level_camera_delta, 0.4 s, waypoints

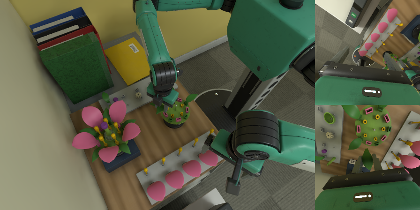R 11 723 402, -2 100 -3, 86 0 -52, 30. L 179 558 138, 0 100 1, -82 0 58, 110. Base. Camera 1716, -1 87 50, 100 1 0

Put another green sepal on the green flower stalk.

R534529470499485500470 L500500500 B500500500
